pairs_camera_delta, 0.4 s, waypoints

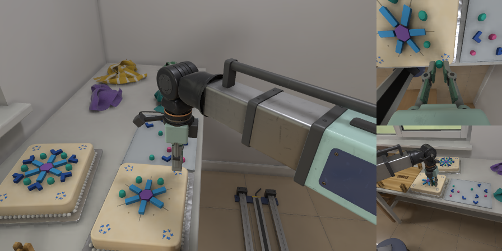R -28 95 658, -3 84 55, 7 -54 84, 16. Base. Camera 538, 3 -84 -54

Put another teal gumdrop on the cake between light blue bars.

position x=-10 y=+47 z=-59 rotation rx=-0.2 ry=-0.1 rz=+0.1 grip=-2 | base forward=+0 left=+0 turn_left=+0.0
